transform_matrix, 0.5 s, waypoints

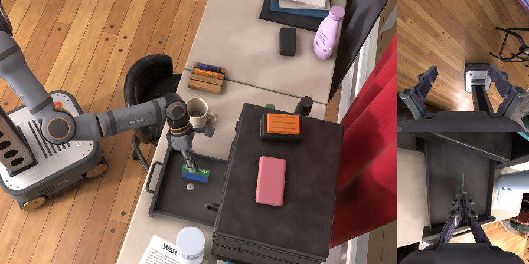R 411 -661 97, -4 -54 -84, -63 -64 44, 1. L 641 216 130, 0 0 -100, 0 -100 0, 106. Camera 122 -1111 1499, 24 35 -91, 85 -52 2
right matrix: 0.775 -0.631 -0.037 0.411 -0.546 -0.638 -0.543 -0.661 0.319 0.441 -0.839 0.097; gripper: 0.001
left matrix: 1.000 0.001 -0.002 0.641 0.001 -1.000 0.002 0.216 -0.002 -0.002 -1.000 0.130; gripper: 0.106

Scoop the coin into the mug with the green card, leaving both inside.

right matrix: 0.772 -0.634 -0.031 0.412 -0.549 -0.642 -0.535 -0.659 0.319 0.430 -0.845 0.091; gripper: 0.000
left matrix: 1.000 0.001 -0.002 0.641 0.001 -1.000 0.002 0.217 -0.002 -0.002 -1.000 0.130
